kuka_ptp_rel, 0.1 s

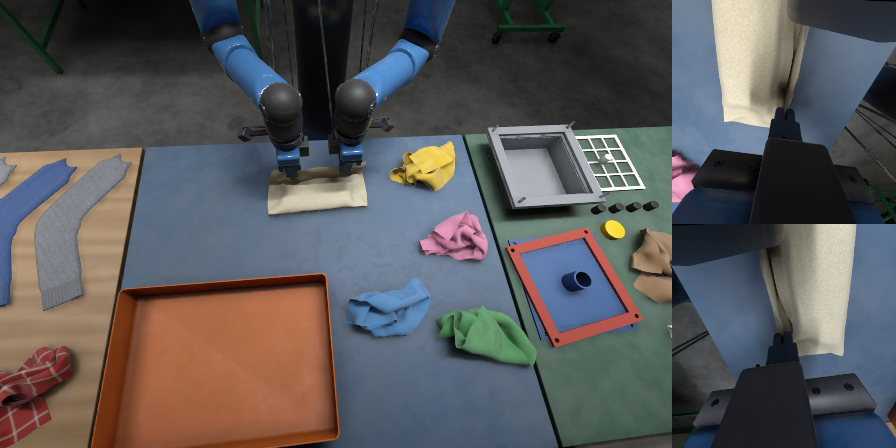R joints -31 -10 119 0 -109 -67, 323 -67 51, 0 0 -100, 99 14 0, 2. L joints -33 -13 122 0 -109 -49, 305 68 51, 0 -1 -100, -99 -14 0, 2. Torso joints 706. Base. Camera 738 10 704, -39 5 -92, 0 100 6

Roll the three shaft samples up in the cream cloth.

R: PTP_REL {A1 0.51, A2 1.05, A3 -0.54, A4 0.01, A5 -0.51, A6 -0.51}
R: GRIP(0.0)
L: PTP_REL {A1 0.81, A2 0.96, A3 -0.48, A4 0.00, A5 -0.49, A6 -0.81}
L: GRIP(5.6)
